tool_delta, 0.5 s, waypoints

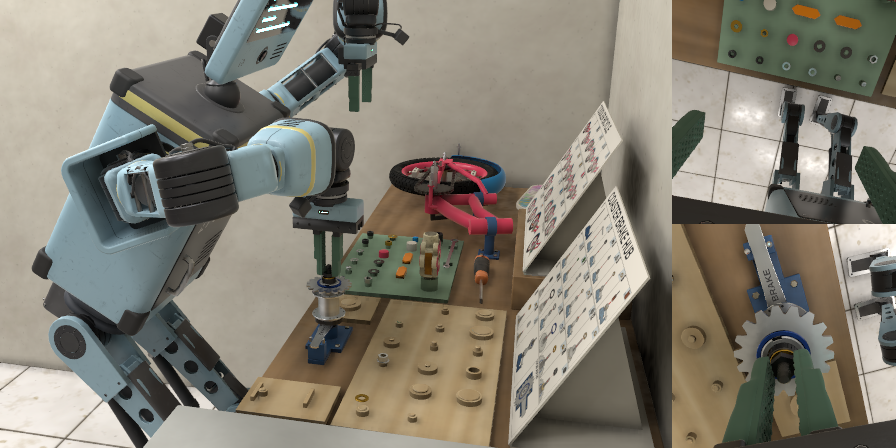R -16 490 1236, 0 100 0, -95 0 31, 16. L 50 273 1642, 0 100 0, -25 0 -97, 110. Base. Camera 627, 0 32 95, 100 1 0

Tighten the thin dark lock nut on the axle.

R499499499500500624484 L500500500 B500500500
